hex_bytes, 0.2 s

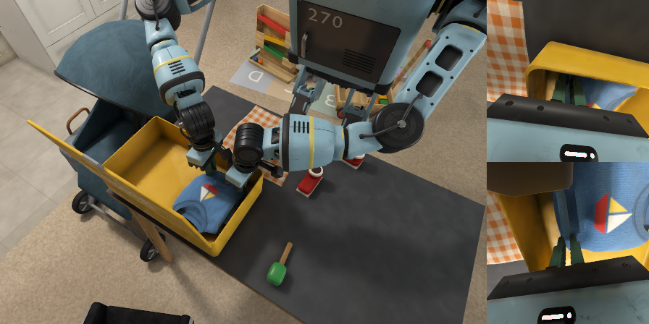R -95 756 492, 8 99 -7, -45 -3 -89, 10. L -6 755 438, -10 99 3, -54 -3 -84, 10. Base. Camera 806, 0 82 57, 100 0 0

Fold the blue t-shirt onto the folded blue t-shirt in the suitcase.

80880B7F4800800800D6C7F58077F4800800800D6E800800800
